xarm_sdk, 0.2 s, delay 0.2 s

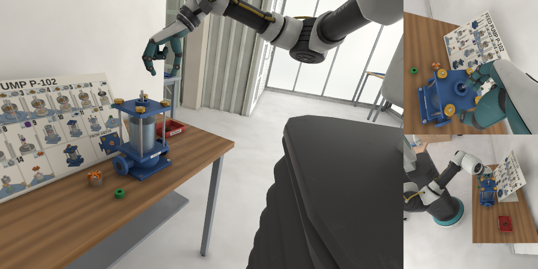R 453 -410 324, 0 0 -100, 89 45 0, 42, tips 15 19 124, 24 75 125, 6 76 125, -10 40 66, -21 39 59. Base. Camera 211 210 435, 16 -90 -42, -97 -22 10
arm.set_servo_cartesian([452.8, -409.9, 324.1, 180.0, -0.3, 116.9])
arm.set_gripper_position(370)
arm.move_thumb(14.7, 18.7, 124.2)
arm.move_index(23.7, 75.4, 125.2)
arm.move_middle(6.0, 75.5, 124.9)
arm.move_ring(-10.1, 40.1, 66.4)
arm.move_little(-21.3, 39.2, 59.4)
base.move(0.0, 0.0, 0.0)

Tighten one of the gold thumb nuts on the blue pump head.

arm.set_servo_cartesian([449.3, -419.8, 281.5, 179.9, 0.1, 134.6])
arm.move_thumb(14.3, 18.1, 123.8)
arm.move_index(23.4, 76.2, 125.6)
arm.move_middle(6.0, 75.4, 124.9)
arm.move_ring(-10.1, 40.0, 66.3)
arm.move_little(-21.0, 39.3, 59.5)
base.move(0.0, -0.1, 0.0)
